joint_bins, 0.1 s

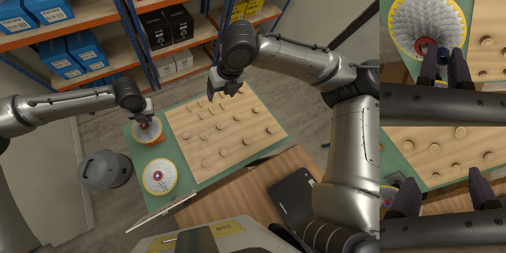R joints 89 43 -78 115 94 -101 71, 460 -170 312, 0 0 -100, 3 -100 0, 69. L joints 97 34 -109 110 91 -74 -106, 480 129 190, 0 0 -100, 0 -100 0, 20. Torso joints 392. Base. Camera 215 -11 687, 35 -7 -93, -19 -98 0

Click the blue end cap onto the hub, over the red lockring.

128 128 128 128 128 128 128 188 127 132 127 131 126 129 128 26 128 128 128 128
